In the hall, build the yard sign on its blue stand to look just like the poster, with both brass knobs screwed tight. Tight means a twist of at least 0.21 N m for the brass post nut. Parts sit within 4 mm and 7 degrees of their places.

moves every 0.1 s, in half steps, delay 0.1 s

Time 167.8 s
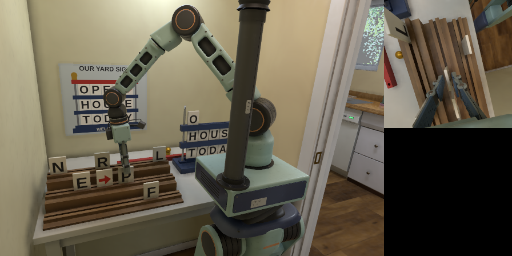C517 R444613466510599504540500408024e499481460

Re500502500
hold
hold
R500500500498500500476
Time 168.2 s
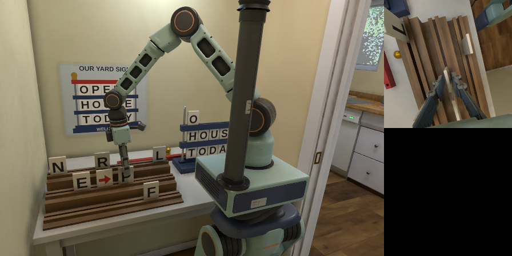C517 R444614466510599504540500408024e498481460

R500500500
hold
hold
hold
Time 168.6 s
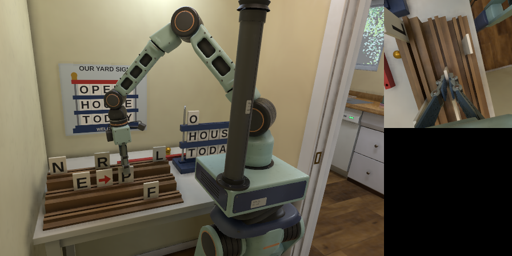C517 R444614466510599503540499408007e499481460

hold
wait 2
R500476500
R504450504
R523432517
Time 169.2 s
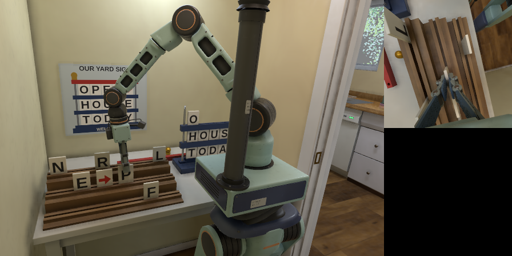C517 R444610466509599503540499408007e500480460

R545426534
R568436553
R585452565
R591460571
